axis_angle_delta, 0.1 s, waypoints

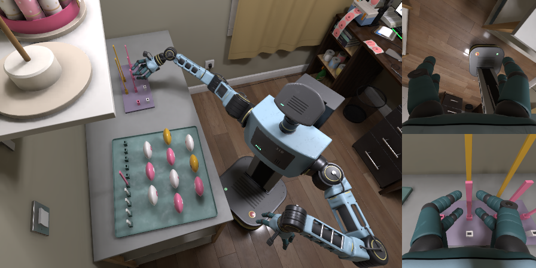R 243 -815 159, 80 -43 -42, -47 -88 0, 24, tips 19 -20 131, 19 20 131, -19 20 131, -19 -20 131. L 345 222 140, 0 0 -100, 0 -100 0, 112, tips 19 66 131, 19 -66 131, -19 -66 131, -19 66 131. Base. Camera 697 119 1157, -38 -35 -86, -72 70 3

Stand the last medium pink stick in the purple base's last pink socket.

right position: -0.8 0.7 0.1; rotation: 0.70 0.19 0.69 0.1; gripper: 2.4; thumb: 0.0 0.1 0.0; index: 0.0 0.0 0.0; middle: 0.0 0.0 0.0; ring: 0.0 0.0 0.0
left position: 0.0 0.1 0.0; rotation: -0.72 -0.69 0.01 0.1
base: 0.0 0.0 0.0
